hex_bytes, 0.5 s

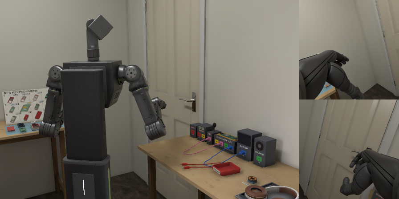R 47 420 1875, -12 75 65, 56 -50 67, 17, tips 14 18 90, 14 60 92, 6 37 62, -8 34 55, -18 33 50. L -477 417 1979, 35 75 56, 26 50 -83, 81, tips 13 10 103, 18 -89 104, 3 -90 105, -11 -90 102, -24 -88 86. Base. Camera 623, 0 18 98, 100 2 0

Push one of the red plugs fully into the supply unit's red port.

8057FE800800800800C928008008008008008008008008008008008008008008007FB7FF80080080080000080080080080080080080080080080080080080080080081772F500
